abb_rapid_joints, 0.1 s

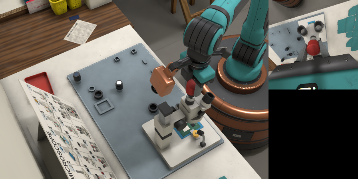R joints -24 7 80 0 93 25, 673 266 290, 0 0 -100, 3 100 0, 38. Camera 1164 743 1183, -30 -51 -80, -85 53 -2
MoveAbsJ [-23.5,7.1,80.1,-0.1,92.6,25.4], vmax, fine, tool0;
g_MoveTo 38.2;

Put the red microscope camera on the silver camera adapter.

MoveAbsJ [-23.6,7.0,80.4,0.0,92.1,25.5], vmax, fine, tool0;
g_MoveTo 28.7;
